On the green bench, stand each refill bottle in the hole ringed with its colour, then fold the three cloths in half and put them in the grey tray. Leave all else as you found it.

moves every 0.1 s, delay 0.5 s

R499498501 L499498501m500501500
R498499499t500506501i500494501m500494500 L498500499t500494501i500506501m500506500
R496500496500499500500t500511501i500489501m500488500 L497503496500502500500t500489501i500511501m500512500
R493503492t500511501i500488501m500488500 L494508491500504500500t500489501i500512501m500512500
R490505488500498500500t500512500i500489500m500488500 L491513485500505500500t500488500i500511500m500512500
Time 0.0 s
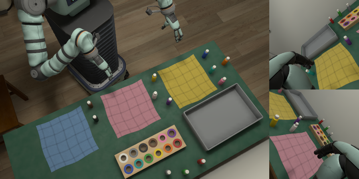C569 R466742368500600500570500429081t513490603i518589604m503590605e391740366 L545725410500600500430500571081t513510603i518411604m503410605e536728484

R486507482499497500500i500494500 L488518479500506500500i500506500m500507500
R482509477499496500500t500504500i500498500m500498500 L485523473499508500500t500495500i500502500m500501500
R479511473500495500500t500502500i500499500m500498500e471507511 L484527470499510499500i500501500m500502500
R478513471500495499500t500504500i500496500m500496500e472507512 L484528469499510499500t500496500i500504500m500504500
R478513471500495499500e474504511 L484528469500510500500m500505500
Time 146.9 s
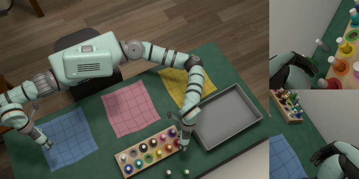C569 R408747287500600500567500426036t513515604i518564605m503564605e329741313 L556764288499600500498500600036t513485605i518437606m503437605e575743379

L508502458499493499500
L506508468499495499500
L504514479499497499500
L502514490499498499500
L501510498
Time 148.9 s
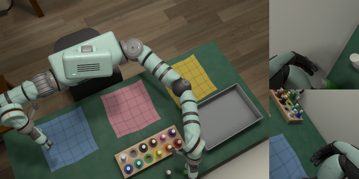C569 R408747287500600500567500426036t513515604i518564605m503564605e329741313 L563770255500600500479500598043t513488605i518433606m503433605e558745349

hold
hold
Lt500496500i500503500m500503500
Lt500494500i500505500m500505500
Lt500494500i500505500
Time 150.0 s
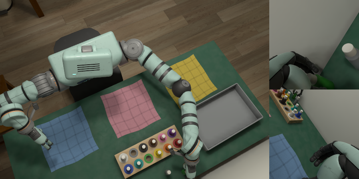C569 R408747287500600500567500426036t513515604i518564605m503564605e329741313 L563777255500600500479500598033t513483605i518437606m503437605e559749350

Lt500500499i500501499m500505500
Lt500496499i500504499m500501500
Lt500491498i500506498
Lt501487497i500508498m500501499
Lt501490498i500506499
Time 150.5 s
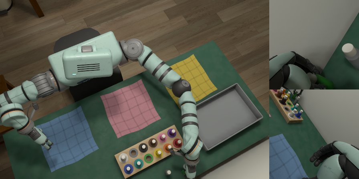C569 R408747287500600500567500426036t513515604i518564605m503564605e329741313 L563777255500600500479500598020t513477605i518445606m503445605e559749350

hold
Li499506498
Lm500503499
hold
hold
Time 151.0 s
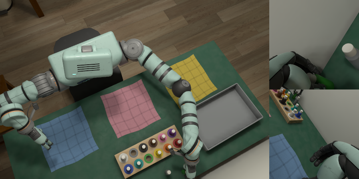C569 R408747287500600500567500426036t513515604i518564605m503564605e329741313 L563777255500600500479500598018t513476605i518447606m503445606e559749350

L500494502i500507498
L500488502t501490497
L499479501
L499472501i499507498
L500467502m501503498
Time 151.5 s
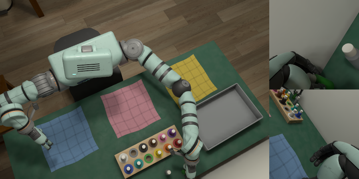C569 R408747287500600500567500426036t513515604i518564605m503564605e329741313 L563777255500600500479500598018t513476605i518447606m503445605e559749350

L499465503
L493465504
L486468506500501500500t501489497i499508498
L474477511499503500500
L462487515499505499500
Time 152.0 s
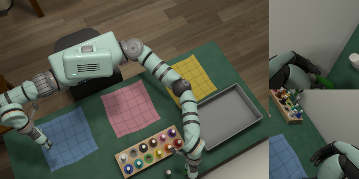C569 R408747287500600500567500426036t513515604i518564605m503564605e329741313 L563767255500600500479500598017t513476604i518447606m503445605e558745349

L456494518500506499500t502488497m500504499e506499507
L454498519500506500500
L453499518500506501500
L454500518500506501500
L458504517501506500500
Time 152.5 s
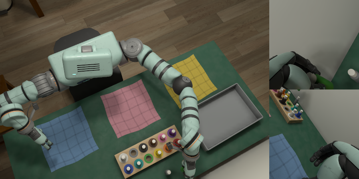C569 R408747287500600500567500426036t513515604i518564605m503564605e329741313 L554752258500600499482501598017t513476604i518447606m504445605e557737349

L464508514501505500500
L475515510500503501500
L485521507500502501500
L493523504
L498522502
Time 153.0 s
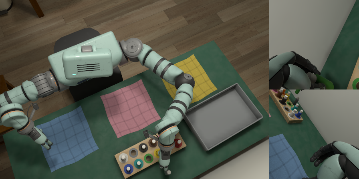C569 R408747287500600500567500426036t513515604i518564605m503564605e329741313 L530752267502600499493502600017t513476605i517447606m503446605e560736352

L500517502
L500511502
L500505501
hold
hold
